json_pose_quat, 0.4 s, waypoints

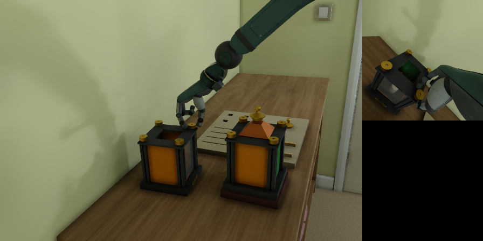R 559 -431 953, 0 1 -100, 74 -67 0, 12, tips 5 27 124, 26 64 125, 7 44 69. Base. Camera 910 432 1353, -32 -87 -38, -93 37 -6
{"arm": {"position": [0.559, -0.431, 0.953], "rotation": [0.003, -0.915, -0.403, -0.001], "gripper": 0.012, "thumb": [0.005, 0.027, 0.124], "index": [0.026, 0.064, 0.125], "middle": [0.007, 0.044, 0.069]}, "base": [0.000, 0.000, 0.000]}

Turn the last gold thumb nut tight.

{"arm": {"rotation": [0.003, -0.915, -0.404, -0.001], "gripper": 0.000, "thumb": [0.014, 0.048, 0.121], "index": [0.022, 0.043, 0.119]}}
